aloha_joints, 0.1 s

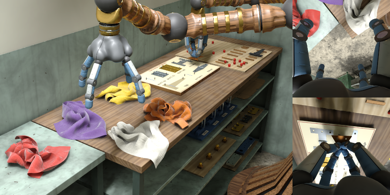R joints 45 78 -92 111 77 -95 -69, 624 -169 82, -2 -4 -100, -71 70 -2, 3, tips 0 -10 179, 11 0 180, -1 12 179, -11 0 179. L joints 19 78 61 80 -71 -115 -2, 520 800 259, 0 0 -100, 0 -100 0, 195, tips 0 110 179, 110 0 179, 0 -110 179, -110 0 179. Torso joints 276. Base. Camera -95 1694 746, 43 -79 -43, -87 -49 2
[0.333, 1.358, 1.064, 1.397, -1.240, -2.015, -0.027, 1.00, 0.000, 0.110, 0.179, 0.110, 0.000, 0.179, 0.000, -0.110, 0.179, -0.110, 0.000, 0.179, 0.782, 1.355, -1.604, 1.937, 1.352, -1.660, -1.211, 0.02, 0.000, -0.010, 0.179, 0.011, 0.000, 0.180, -0.001, 0.012, 0.179, -0.011, 0.000, 0.179, 0.276, 0.000, 0.000, 0.000]

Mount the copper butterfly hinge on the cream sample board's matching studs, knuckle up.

[0.333, 1.358, 1.064, 1.396, -1.240, -2.016, -0.027, 1.00, 0.000, 0.110, 0.179, 0.110, 0.000, 0.179, 0.000, -0.110, 0.179, -0.110, 0.000, 0.179, 0.694, 1.344, -1.599, 1.940, 1.353, -1.662, -1.104, 0.00, 0.000, -0.004, 0.176, 0.001, 0.000, 0.174, 0.000, 0.003, 0.174, -0.003, 0.000, 0.175, 0.276, 0.000, 0.000, 0.000]
